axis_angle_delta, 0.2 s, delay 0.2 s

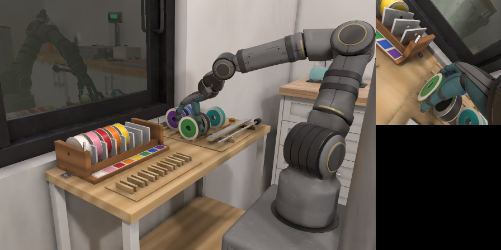R 448 -84 38, 0 0 -100, 100 0 0, 75, tips 13 -5 105, 17 82 105, 4 82 105. Base. Camera -76 667 322, 55 -78 -30, -81 -58 2

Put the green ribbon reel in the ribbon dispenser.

position: 0.0 0.0 0.0; gripper: 6.0; thumb: 0.0 1.1 0.2; index: 0.0 -0.9 0.1; middle: 0.0 -0.5 0.0
base: 0.0 0.0 0.0
